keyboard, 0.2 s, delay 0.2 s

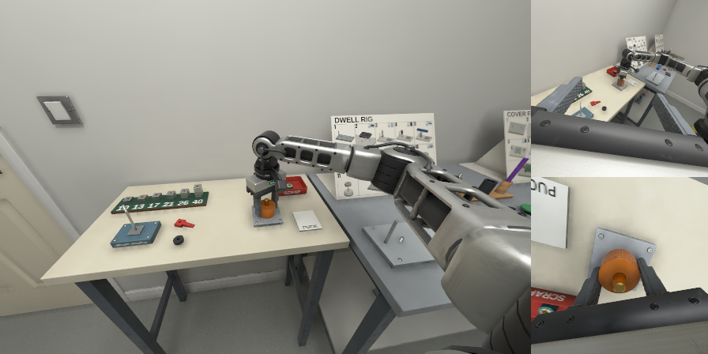R 3 367 430, -1 100 -1, -80 -1 -61, 53. L -413 44 140, 74 19 65, 66 1 -75, 110. Base. Head -27 31. Camera 399, 0 51 86, 100 0 0

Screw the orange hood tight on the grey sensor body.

R> e22 x10
